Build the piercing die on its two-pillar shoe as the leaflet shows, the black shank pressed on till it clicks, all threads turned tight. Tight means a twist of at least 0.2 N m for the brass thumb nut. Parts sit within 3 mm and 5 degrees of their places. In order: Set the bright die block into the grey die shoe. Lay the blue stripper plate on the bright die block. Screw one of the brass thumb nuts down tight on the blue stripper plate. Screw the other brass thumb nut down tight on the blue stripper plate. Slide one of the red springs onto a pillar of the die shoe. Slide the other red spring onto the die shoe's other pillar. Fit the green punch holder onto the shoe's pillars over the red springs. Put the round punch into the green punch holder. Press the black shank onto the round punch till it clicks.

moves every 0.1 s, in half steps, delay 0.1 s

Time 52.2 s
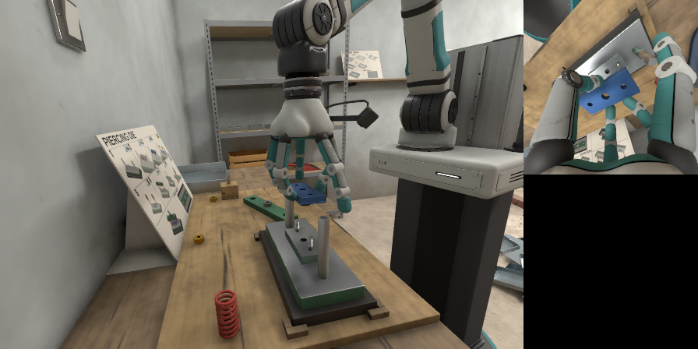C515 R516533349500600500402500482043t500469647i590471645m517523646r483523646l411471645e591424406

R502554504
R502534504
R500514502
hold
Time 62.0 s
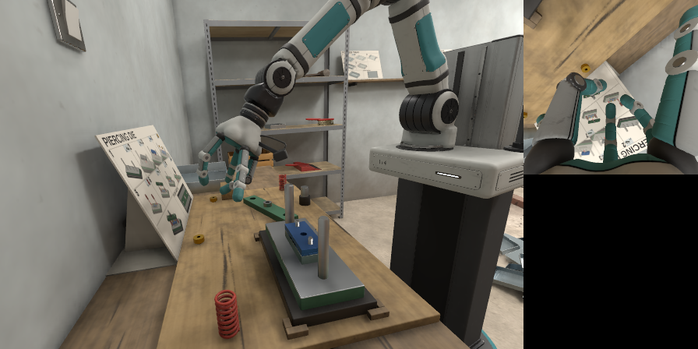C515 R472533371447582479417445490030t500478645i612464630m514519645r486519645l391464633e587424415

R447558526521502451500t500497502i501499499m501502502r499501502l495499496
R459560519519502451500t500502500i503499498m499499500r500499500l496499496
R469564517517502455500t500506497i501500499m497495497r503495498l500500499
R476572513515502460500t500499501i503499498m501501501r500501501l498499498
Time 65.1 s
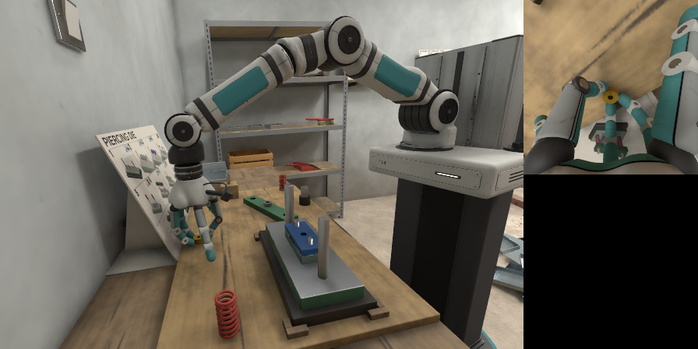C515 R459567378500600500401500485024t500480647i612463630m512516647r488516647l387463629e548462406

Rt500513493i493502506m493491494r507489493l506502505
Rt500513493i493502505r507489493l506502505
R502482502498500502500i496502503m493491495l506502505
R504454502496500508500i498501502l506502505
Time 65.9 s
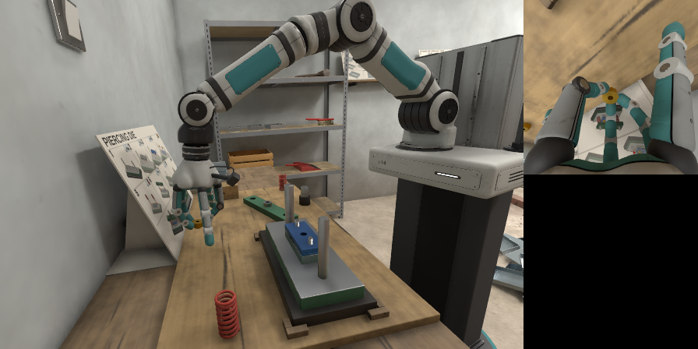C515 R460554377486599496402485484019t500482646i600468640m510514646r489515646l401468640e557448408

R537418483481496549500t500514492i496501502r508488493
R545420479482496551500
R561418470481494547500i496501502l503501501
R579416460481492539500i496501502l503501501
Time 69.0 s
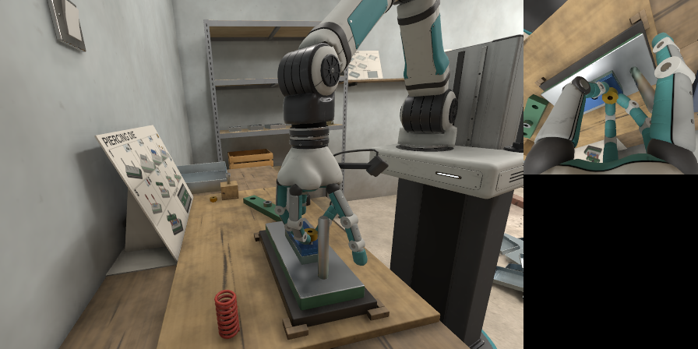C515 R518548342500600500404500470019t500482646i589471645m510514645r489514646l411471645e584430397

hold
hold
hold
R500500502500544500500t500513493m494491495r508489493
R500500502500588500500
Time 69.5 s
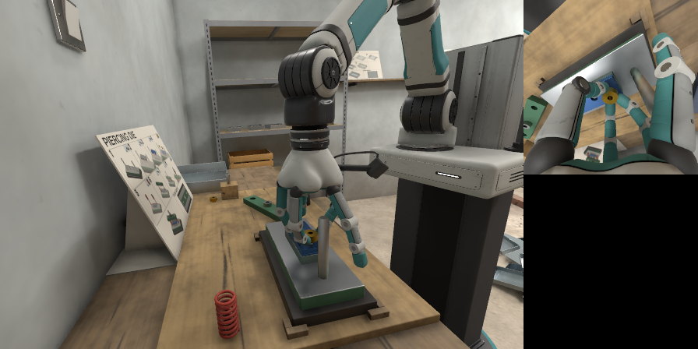C515 R518549342500600500403500474019t500482646i589471645m510514645r489514646l411471645e584430397

R502500502500604500500t500512493m494493495r507489493
R502500502500606500500t500511494r506490494
R502500502500606500500
R502500502500604500500t500510495m495494496r506490495
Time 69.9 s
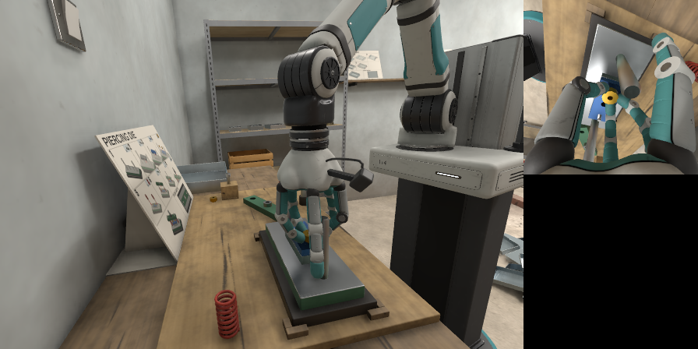C515 R518549342500600500413500549019t500482646i589471645m510514645r489515646l411471645e584431397

R502500502500574500500t500504498m498497499r503496498
R502498502500532500500t500499500m500499500r500499500
R502498502500476500500m500500499r499500500
R502500500498426500500t500499500m500501500r499500500
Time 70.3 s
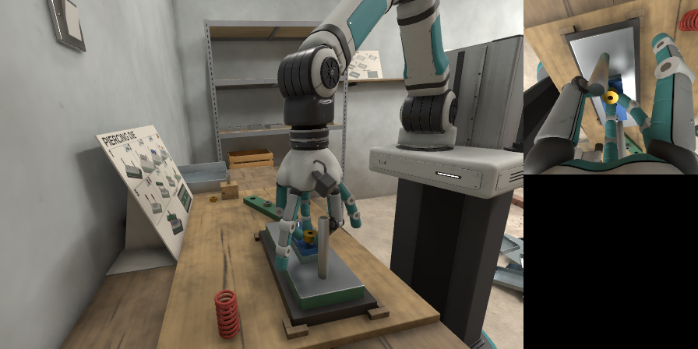C515 R518548342500600500439500579022t500481646i589471645m511514646r489516647l411471645e584430397

R502500502498402500500r500501499
R500498502500396500500t500498500m502501500r500501499
R500498502500396500500r499502499
R502498502500396500500
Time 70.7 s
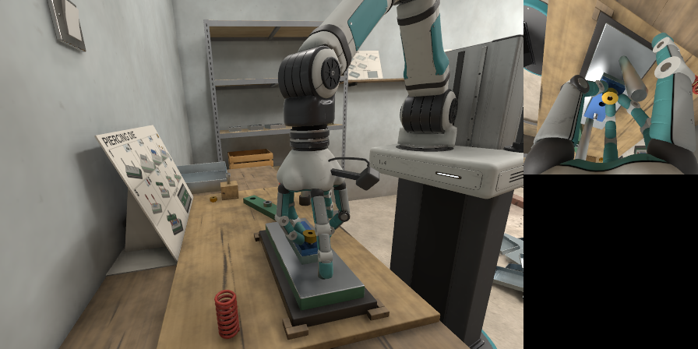C515 R518549342500600500402500519025t500479646i589471645m511516646r487517646l411471645e584431397

R502498504500416500500t500503501i524492484m499498501r502498501l476492484
R500498504500456500500t500502499i523493484m499499500r501499500l477493485
R500498502t500501500i518494487m500500501r500501500l482494487
Rr501498500
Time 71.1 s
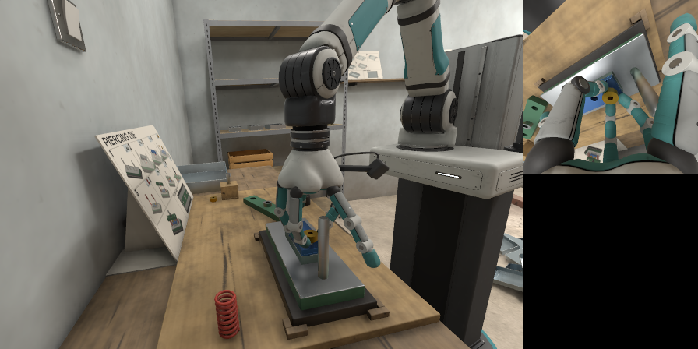C515 R518549342500600501405500470024t500480646i609465633m512516647r488516646l391465632e584430397

R500498502498520500500t500504499i502499499m498497499r502497499l499499498
R500498502498562500500t500509496i496501504m495493496r505493497l503501502
R500498502500594500500t500513493i494502506m493490494r507491494l505502505
R500498502500604500500i492503507l506502505
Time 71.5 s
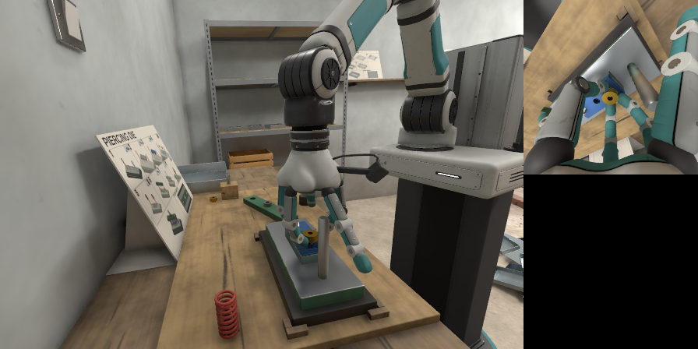C515 R518549342500600500400500501021t500481646i610464632m511515646r489515646l392465634e584430397

R502496502500604500500t500513494i493502506l505502504
R502496502500604500500t500512494i494502505l505501503
R502496502500594500500t500508496i497501502m495494497r504494497l502501502
R500496502500556500500t500502499i502500498m499498499r501498499l498499499
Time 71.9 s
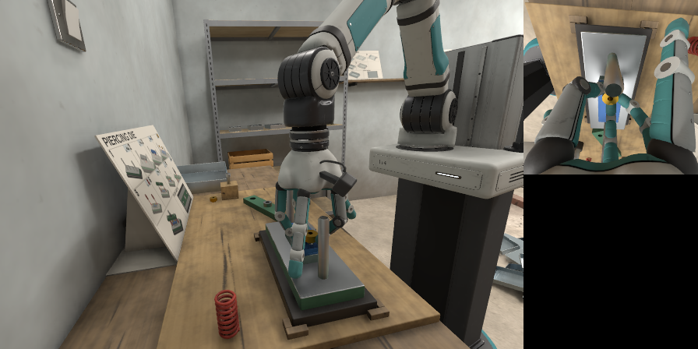C515 R518549342501600500429500571020t500482646i602467638m511515646r490515646l399467639e584431397

R500496502500510500500t500499500i504499497m500500499r500499500l497499498
R502496502500456500500r500500499
R502496502500414500500t500499499m500500499r500500499
R500498502500396500500t500499499m501500500r500501499
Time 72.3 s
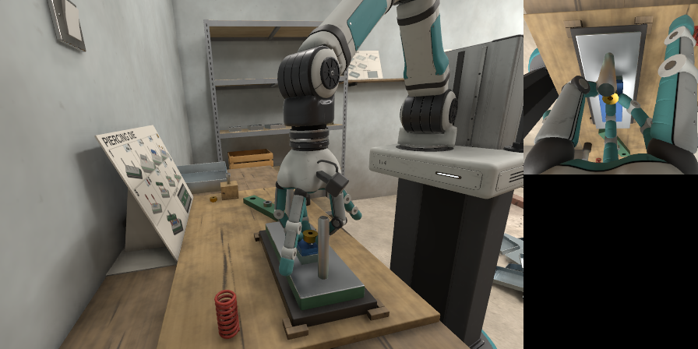C515 R518549342501600500424500565023t500481646i606466636m511516646r488516646l396466637e584431397

R500498502498394500500t500497500m502502500r499502500
R502498502498396500500t500498500
R502498504500400500500t500499501i507497493m500500501r499500501l491497492
R500498504500430500500t500503501m498498501r502497501
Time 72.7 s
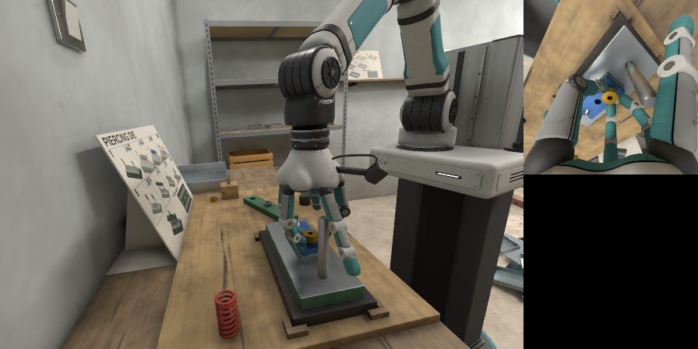C515 R519548342500600500400500492027t500478646i606466636m513517646r488518646l396466637e584430397

R500498502500472500500
Rt500504498i502500498m498497498r502497498
R502498502500502500500t500508496i497501503m495494496r505494496l500500499
R502498502500536500500t500509495i494502505m495493496r505493495l504501503
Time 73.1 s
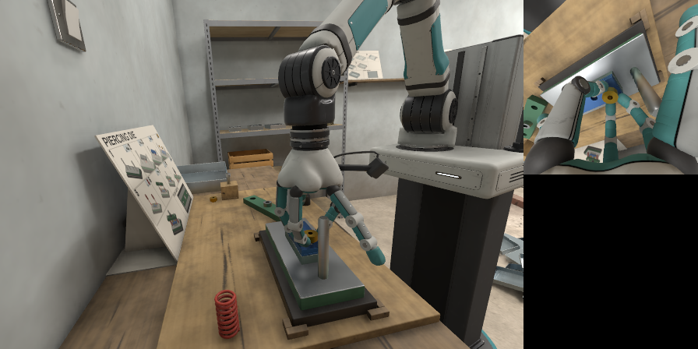C515 R518548342500600500404500471022t500481646i612464630m511515646r489516647l390464632e584430397

R500498502500578500500t500508496i494502505m496494497l506502505
R500498502500600500500t500508496i494502505m495494497r505492496l505502504
R502496502500604500500t500509495i494502505m494494496r505492495l503501502
R502496502500604502500t500511494i494502504m493493495r506491495
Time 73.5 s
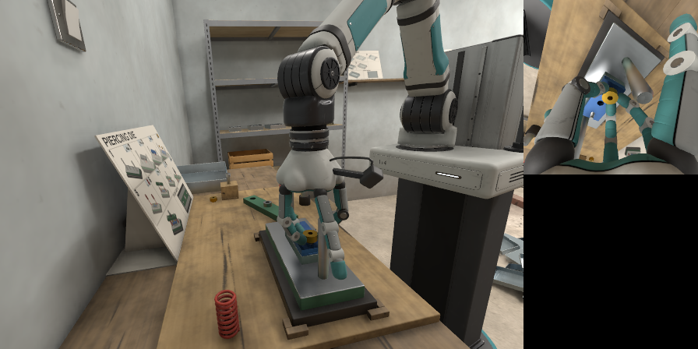C515 R518549342501600500404500528020t500482646i605466636m510513646r489515646l399467639e584431397

R502498502500606502500i494502504
R502496502500582500500t500505498i499500501m497496498r503495498l498499499
R500496502498540500500t500499500i504499498m500499500r500499500
R500496502498486500500m501500500r499500500
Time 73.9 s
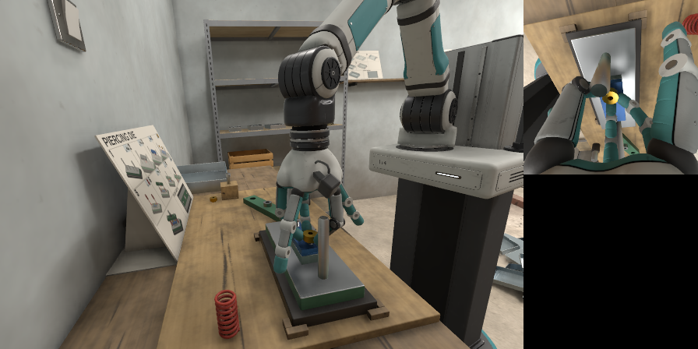C515 R518549342500600500441500581021t500482646i601467639m511514646r489516647l402468641e584430397

R502496502500434500500t500499500m500501500l499500499
R502498502500404500500i501500499m501501499r500501499
R502498502500396500500t500499500i501499499r500501499
R500498504500396500500t500497499i500500499m502501499r499502499
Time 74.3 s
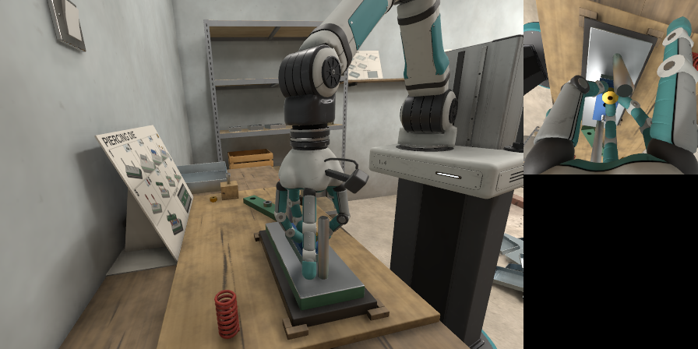C515 R518548342500600500409500541024t500480646i604466637m512516646r488517646l401468640e584430397

R500498502500396500500t500498500m501501500
R500498502500408500500t500502501i509497492m499500501r501498501l487496489
R502498502500448500500m498498501
R502498504500484498500t500503501r502497501
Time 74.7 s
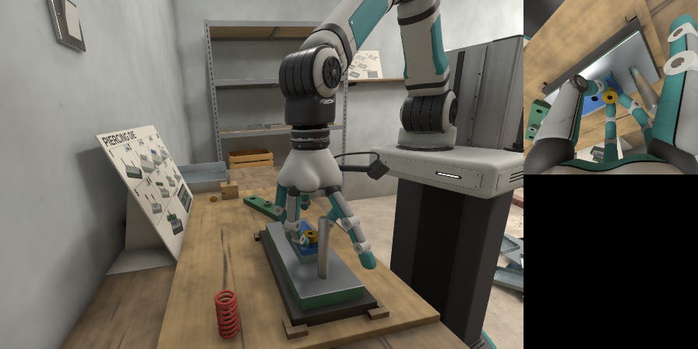C515 R518548342500600500404500473026t500479647i608465633m512516646r488517647l395466635e584430397

Rt500502499i502500499m499499499r501499499l496499497
R500498502500500500500t500506495i496501504m497496496r503496496l502501502
R500498502t500509494i494502505m495494495r504494495l506502505
Rt500510494i494502505m495493495l506502505
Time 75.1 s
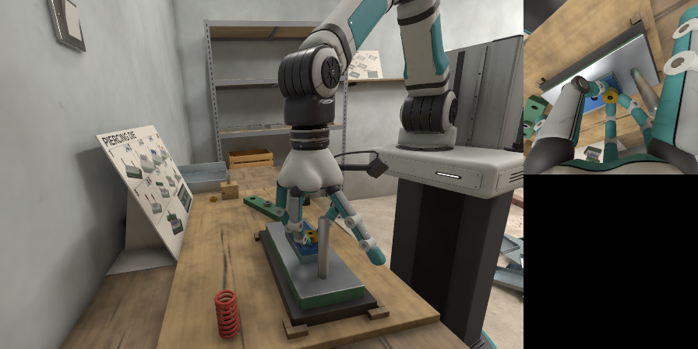C515 R519548342500600501405501470022t500481646i611464631m511515646r489515646l389464631e584430397

Rt500507496i494502505m496495497r503496497l506502505
Rt500506497i494502505m497496498r502497498l506502505
Ri494502505l506502504
Ri494502504l506502504
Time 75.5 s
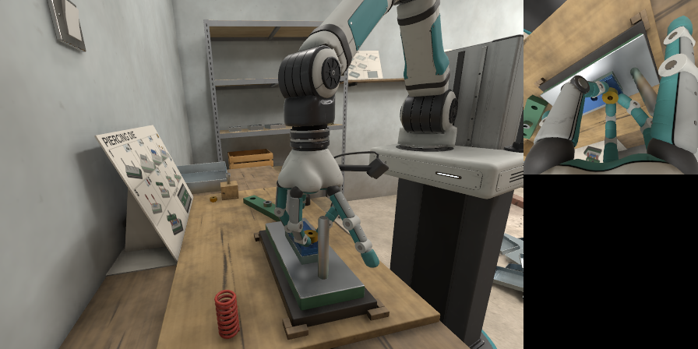C515 R519549342500600501405501470021t500481645i603466637m511515645r489515645l397467637e584431397

R500494502i497501502m496495497l507502504
Rt500507497i498501501l507502504
Ri497501502l507502504
Ri496501502l507502504
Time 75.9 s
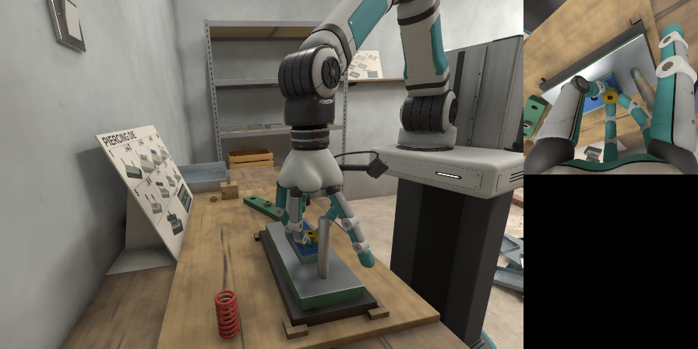C515 R518548342500600501405501470021t500481646i599468641m511515645r489515645l405469642e584430397

Rt500508496r502496498
Rt500509495m495493496r503495497
R500494502498532500500t500511494i497501502m494492495r504494497
R500494502500574500500i496501502
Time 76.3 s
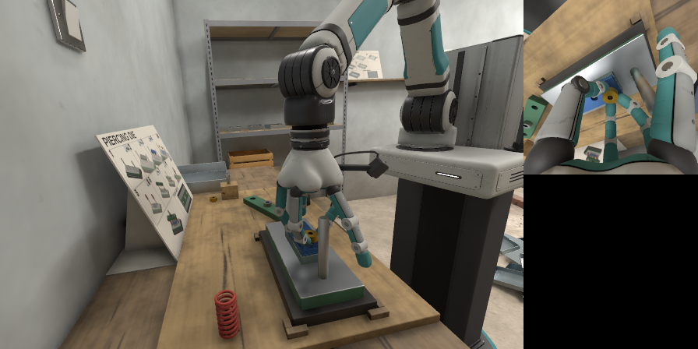C515 R519548342500600500404501473021t500481646i595469643m511514645r489515645l411471645e584430397

R500494502500598500500i497501501
R500494502500604502500
R500494502500606502500t500511494i498501501
R500494502500606500500
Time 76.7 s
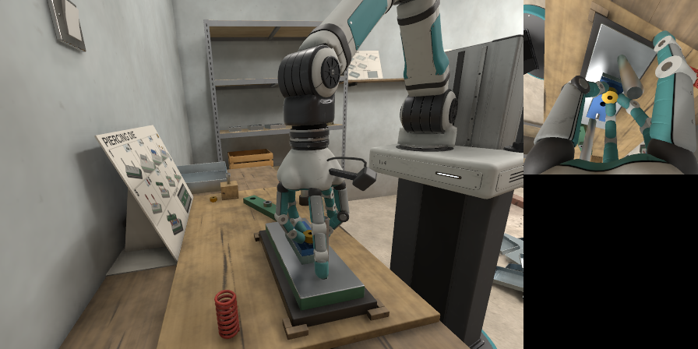C515 R518548342500600500410500544021t500481646i591470644m511514645r489515645l411471645e584430397

R500496502500584500500t500506497i499500500m497496498r503496498
R500496502500544500500t500501500i501500499m500499500r500499500
R502494502500492500500t500499500m501500500r500500499
R502496502498440500500t500499500m501500500r500500499
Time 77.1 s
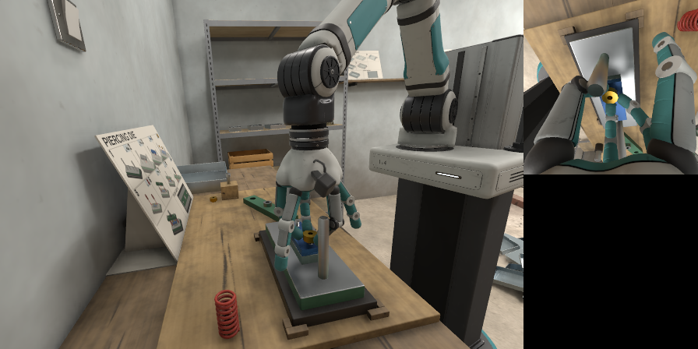C515 R518548342500600500441500580022t500481646i590471644m511515646r488516646l411471645e584430397

R502498502498406500500t500499499m501501499r500501499
R500498504500396500500t500498500r500501500
R500498504500396500500t500499500
R502500502500396500500
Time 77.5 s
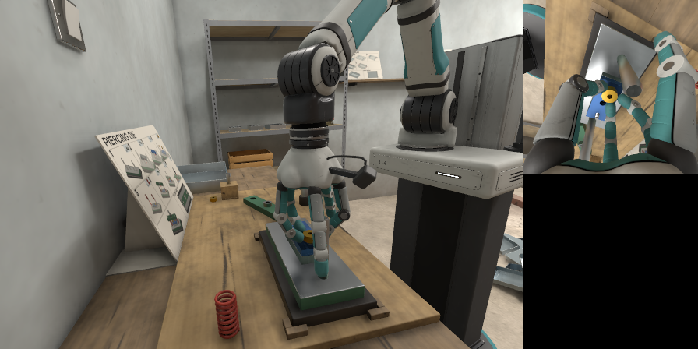C515 R518548342500600500403500525025t500479646i591471644m512516645r488517646l411471645e584430397

R502500502500406500500t500499501i522493485m500501502r500500501l476492484
R502498502500442500500m499499502r502498501
Rm500500501r500499501
Rt500505498i504498496m498498498r502497498l495498495
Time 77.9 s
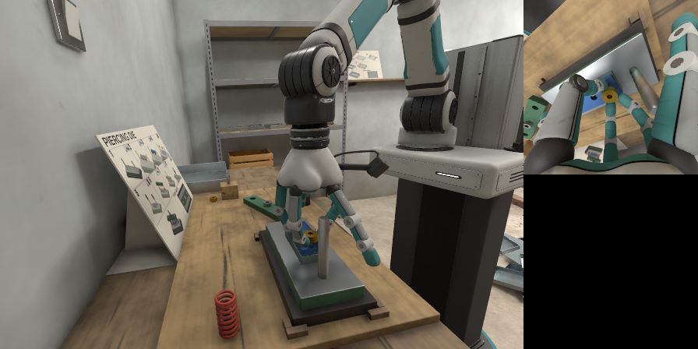C515 R518548342500600500405500470026t500478647i610465632m512516647r488516647l391464632e584430397

R500498504500510500500t500510496i496501503m496494496r504494496l503501503
R500498504500548500500t500514493i494502505m494492494r506491494l506502505
R500498502500586500500t500510495i494502505m496494497r505493496l506502505
R500498502500602500500t500508497i494502505m496496498r503493497l506502505
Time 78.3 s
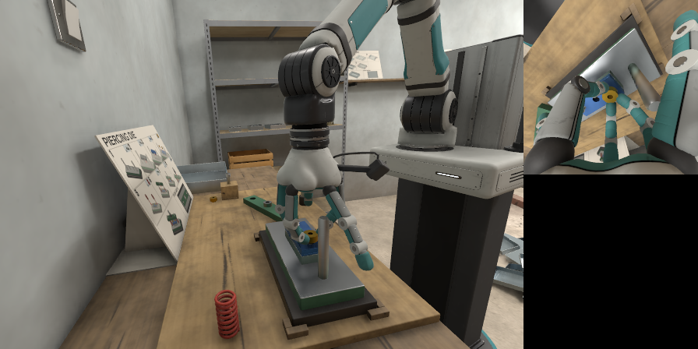C515 R518548342500600500400500494020t500482645i607465634m510513645r490516645l393465634e584430397

R500496502500606500500t500509495i494502504m495495497r504492496l506502505
R500496502500606500500t500511494i494502504m494494496r505491495l506502504
R500498502500602502500t500509495i495502503m495495496r504492495l505502503
R500498502500568502500t500504498i501500500m498498498r502497498l499500499
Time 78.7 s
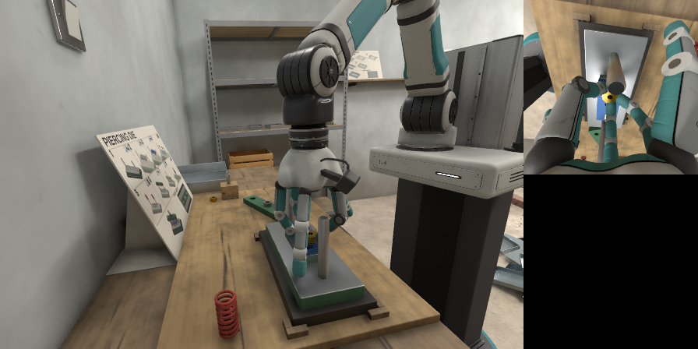C515 R518548342501600500426500567020t500482645i600467639m510514645r490516646l400467639e584431397

Rt500499500i504499498m501500500r500501500l495498497
R502498502498470500500m501500500
R502498502498422500500t500499500m501500500
R502498502500400500500t500499500m501501500r500501500
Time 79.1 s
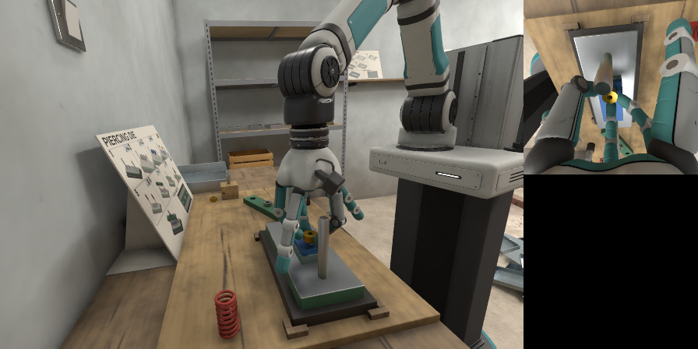C515 R518548342500600500427500569023t500480646i604467637m510515645r489517646l396466637e584430398

R502498502500396500500t500498500m502501500r499501500
R500498504500396500500
R500498504500396500500t500499500
R502498502500418500500t500503501i509497492m499500502r501497501l491498492
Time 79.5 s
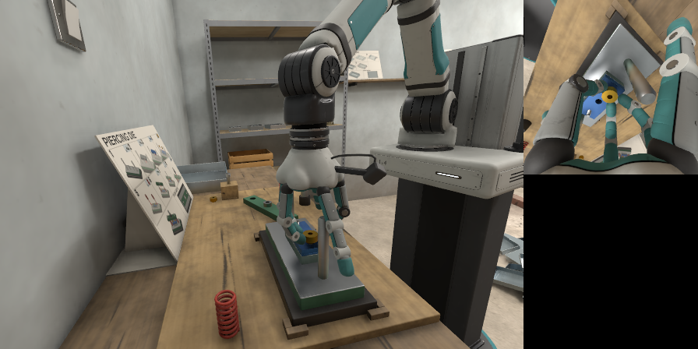C515 R518548342500600500400500497026t500478646i604467637m512516645r488518646l396466637e584430397

R502498502500460500500t500501500m500501501r500499500l492498493
Rt500505498i504498496m498498499r502496498l495499495
Rt500509495i495501504m495494496r504493496l501500500
R500498502500524500500t500511494m494492495r505492495l504501503
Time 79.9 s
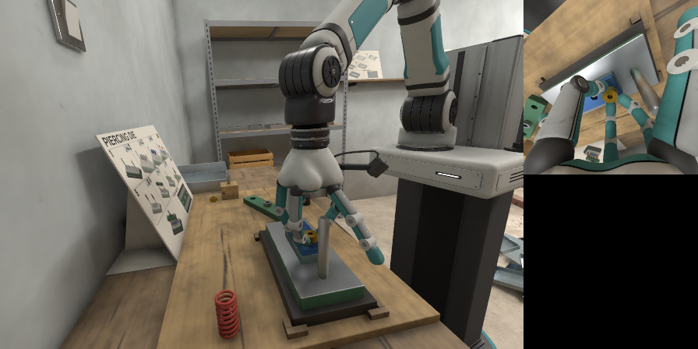C515 R518548342500600500405500470023t500480646i610464631m511516646r489515646l392465633e584430397

R500496502500566500500t500508496i494502505m496495497r504495497l504501503
R500496502500596500500t500510495i494502505m495494496r505494496l503501502
R500496502500604500500t500511495i494502504m495493496r505493496l501501501
R500496502500604500500i494502504
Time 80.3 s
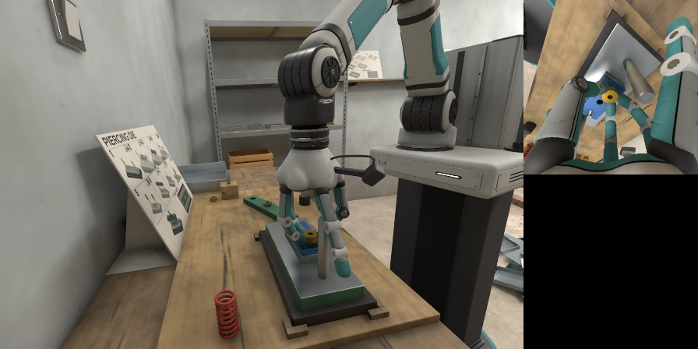C515 R518548342500600500402500522020t500481645i603467638m511515645r490515645l401468640e584430397

R500496502500606502500i494502504l499500499
R500496502500592502500t500507496i497501502m497495497r503495497
R500496502498552500500t500501499i502500499m499499499r501499499l501500500
R500498502498504500500t500499500i504499498m501500500r500500499
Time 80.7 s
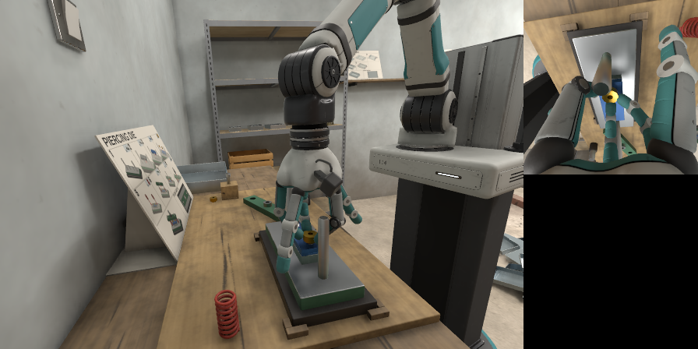C515 R518548342500600500440500580021t500481646i597468641m511515645r489515645l404469642e584430397

R500498502500450500500m501500500r500500499
R502498502500410500500t500499500m501501500r500501500
R502498502500396500500i501499499r500501500
R502498502500396500500i499500500
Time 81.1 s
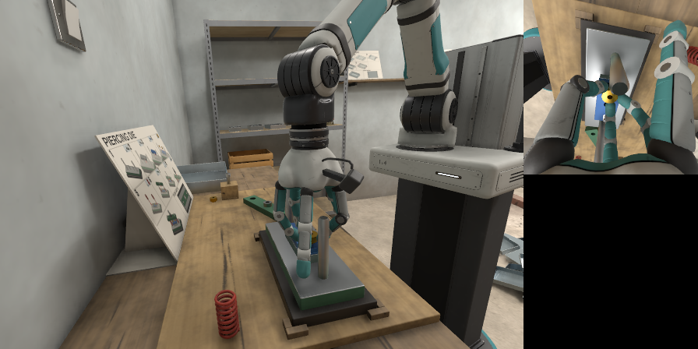C515 R518548342500600500412500547024t500480646i601467639m512516645r488516645l406470644e584430397

R500498502500396500500
R500498504500400500500t500499500i512496490m501501501r499501501l485495489
R500498504500434500500m499498501r501498501l481494485
R502498502t500502499i509497493m499500500r500499500l484495487
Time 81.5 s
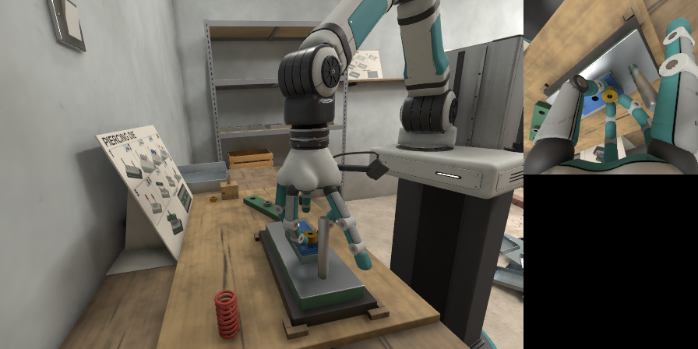C515 R518548342500600500403500475026t500478646i607465635m512517646r488517646l400468640e584430397

R502498502500496500500t500508497i500500499m497496498r503496498l493498494
Rt500512494i495502504m495493495r505493495l501500500
Rt500512494i494502505m495493495r506492495l504501503
Ri495502504l505501504
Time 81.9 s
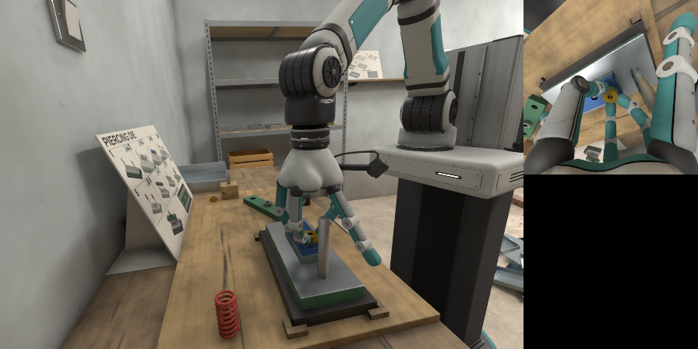C515 R518548342500600501405500470020t500481645i605466636m510514645r489515645l395466636e584430397

R500496502498506500500t500508496i497501502m497495497r504494496l503501502
R500496502498540500500t500506497i498501501m498497498r503495497
R500496502500580500500l501500501
R500496502500600500500t500507497m497497498l503501502
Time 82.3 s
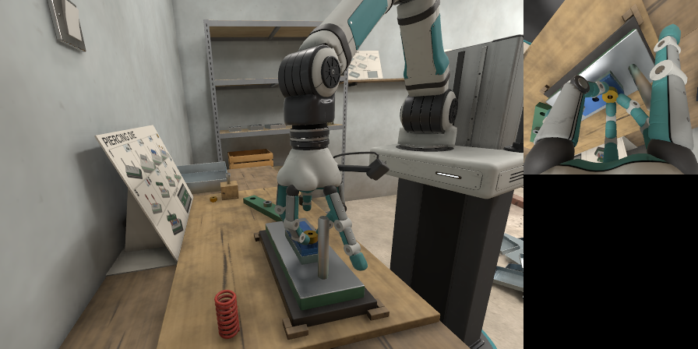C515 R518548342500600500400500491020t500481645i597469642m511514645r490515645l400467639e584430397

R500496502500604500500t500509496m496496498r503493497l504501502
R500496502500606500500t500510495m495495497r504492496l502501501
R500498502500604500500l502501501
R500498502500578500500t500504498i502499499m498497498r502496498l500500501
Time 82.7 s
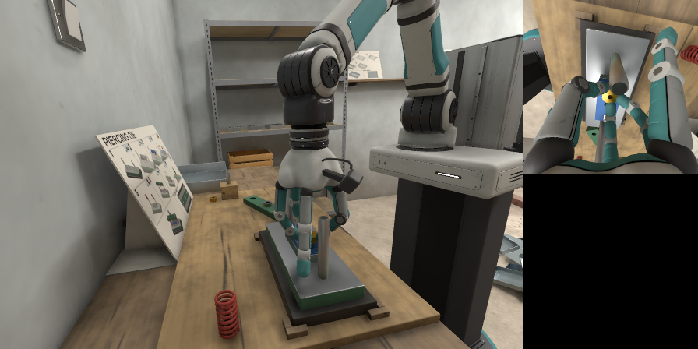C515 R518548342501600500423500564020t500482645i595469643m510514645r489516645l403468641e584430397

R500496502500536502500t500499500i501500500m501500500r501500500l499500500
R502498502500480502500r500501500
R502498502500430500500t500499500m501501500
R502498502500402498500t500499500m501501500r500501499
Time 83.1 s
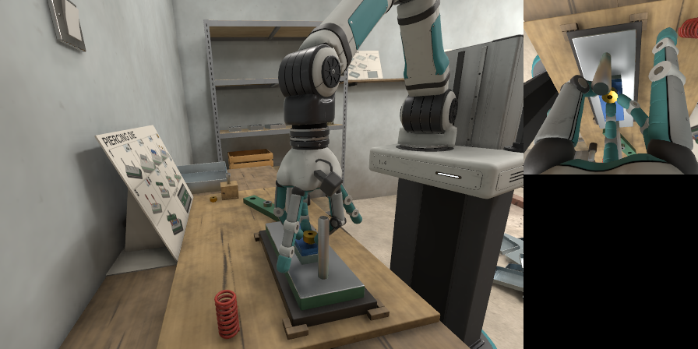C515 R518548342500600500430500572023t500480646i595470643m511515645r488517646l402468641e584430397

R502498502500394500500t500499500i503499498m501501500r499501500l499499499
R500498504498396500500i504498497l498499498
R500498504500396500500
R500498502500412500500t500501501i518494486m500500501r500499501l486495488
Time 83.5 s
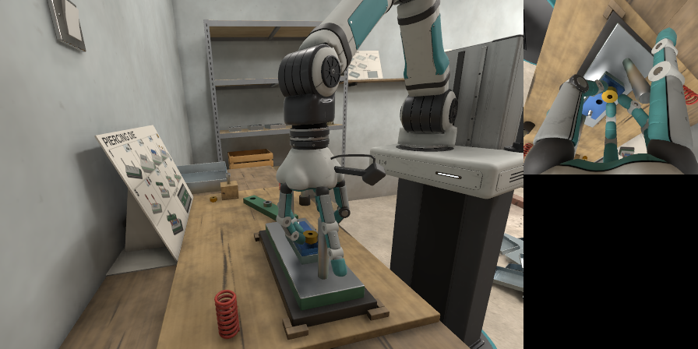C515 R518548342500600500400500501026t500479646i595469643m512516645r488518646l401468640e584430397

R502498502500452500500t500499501m499498501r501497501
Rt500500499m501501501r499500500
R500498502500498500500t500506497i505498495m498497498r502496498l498500498
R500498502500516500500t500511495i498500501m495494496r505494496l503502503
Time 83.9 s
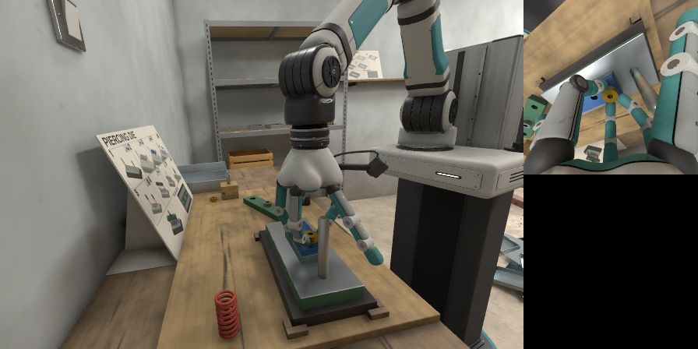C515 R518548342500600500405500470025t500479646i611464631m512516646r488516646l388463630e584430397

R502498502500558500500t500513494i494502505m494491495r507491495l505502505
R500498502500592500500i494502505l506502505
R500498502500604500500i494502505r505493496l506502505
R500496502500604500500i494502505l506502505
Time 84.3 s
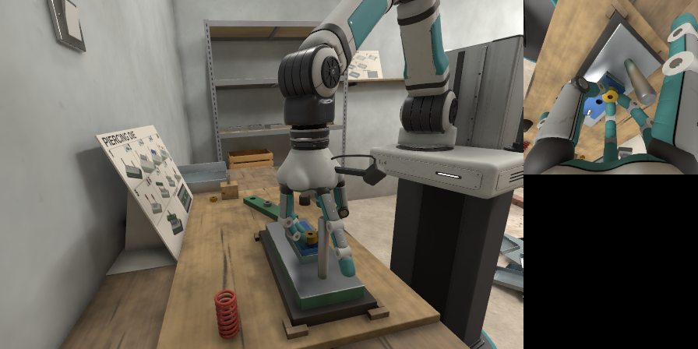C515 R518548342500600501402500518020t500482645i606466635m510514645r490514645l394466635e584430397

R500496502500604500500i494502504l506502504
R500498502500598502500t500508496m496494497r504495497
R500498502498562502500t500503499i501500499m499498499r501498499l499500499
R500498500498514500500t500499500i505498497m501500500r500501500l495498497
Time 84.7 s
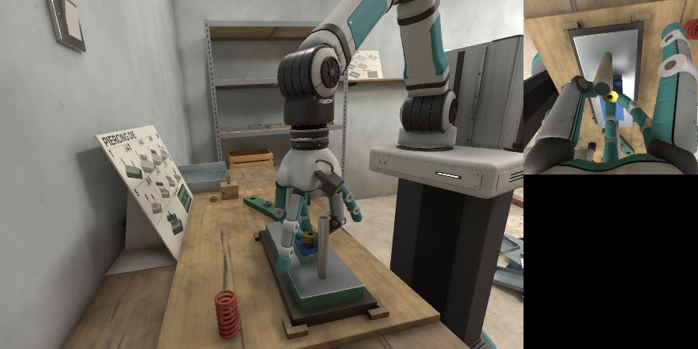C515 R518548342500600500439500579020t500482645i599468640m510515646r489514645l401468639e584430397

R500498502500460500500m501500500
R500498502500416500500t500499500m501501500r500500499
R502498502500396500500t500499500r500500499
R502498502500394500500i501500499l499500499
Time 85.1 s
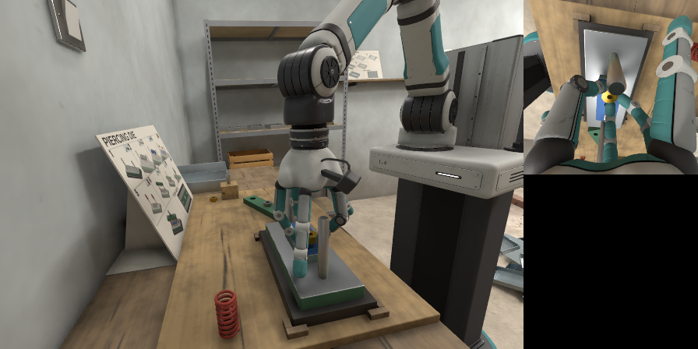C515 R518548342500600500414500550024t500480646i605466636m512515646r488516646l395466636e584430397

R502498502500396500500t500500499i499500500l501501500
R500498504500398500500t500499501i508498493m501501501r499502502l492497493
R500498504500428500500t500502501i510497491m499498501r501499502
R502498502500468498500t500503501r502498501
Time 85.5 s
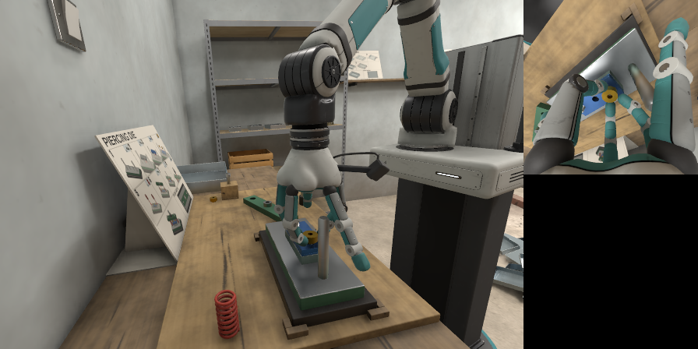C515 R518548342500600500403500477026t500478646i605466636m512516646r487517646l391465633e584430397

R502498502t500503498i506498495m498498498r502498498l499500498
Rt500507496i501500499m496495496r504495496l502501502
R500498502498532502500t500508494i497501503m495494495r505494495l506502505
R500498502500576502500t500509495i494502505l506502505
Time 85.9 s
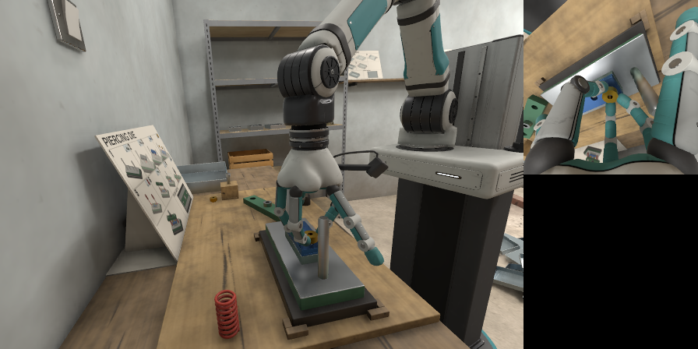C515 R518548342501600500404501473021t500481646i610464632m511514645r489515646l389464631e584431397

R500496502500600500500i494502505r504493496l506502505
R500496502500604500500t500509496i494502505m495495497l506502505
R500496502500604500500t500510495i494502505m495494497r504492496l506502504
R502496502500604500500l506502504
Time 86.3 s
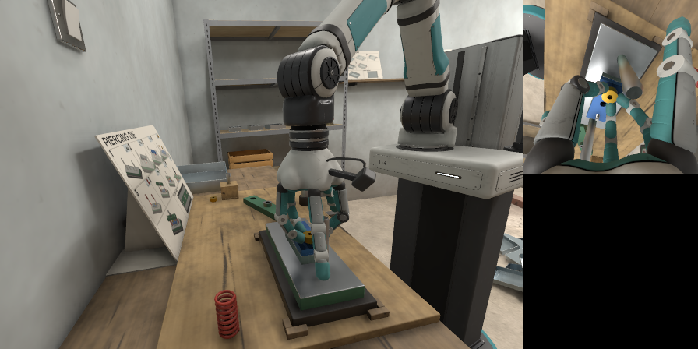C515 R518548342500600500410500544020t500481645i603467638m510513645r490515645l397466637e584431397

R502496502500586502500t500505498i499500500m497497498r502495498l501500501
R502496502500544502500t500500499i503499498m500499500r500499500l496499498
R502496502500492500500t500499500m500500499r500500499l496499497
R500498502498440500500t500499500m501500499r500500499
